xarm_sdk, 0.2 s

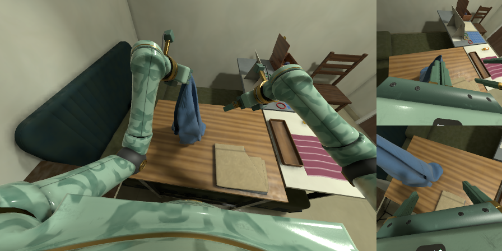R 506 -165 1194, 48 30 -82, 53 -85 0, 110. L 541 52 1291, 73 -38 -57, -46 -89 -1, 2. Base. Camera 95 7 1558, 61 6 -79, 9 -100 0
right.set_servo_cartesian([505.8, -164.9, 1193.8, 179.8, -34.9, 32.4])
right.set_gripper_position(850)
left.set_servo_cartesian([540.5, 52.2, 1290.9, -179.4, -55.1, -27.9])
left.set_gripper_position(16)
base.move(0.0, 0.0, 0.0)

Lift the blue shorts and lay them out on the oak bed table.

right.set_servo_cartesian([505.6, -164.8, 1194.0, 179.8, -34.9, 32.4])
left.set_servo_cartesian([540.2, 52.2, 1291.6, -179.4, -55.2, -28.0])
left.set_gripper_position(9)
base.move(0.0, -0.1, 0.0)
